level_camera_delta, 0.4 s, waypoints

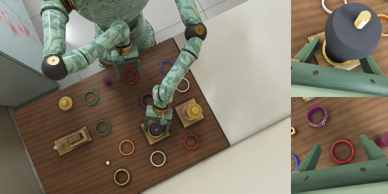R -74 1047 252, 13 75 -65, -98 0 -19, 86. L 49 1091 2, -11 72 -68, -99 -1 15, 86. Base. Camera 1924, 0 99 14, 100 0 0

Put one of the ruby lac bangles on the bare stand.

R504510505501500500500 L500500500500501500500 B500500500
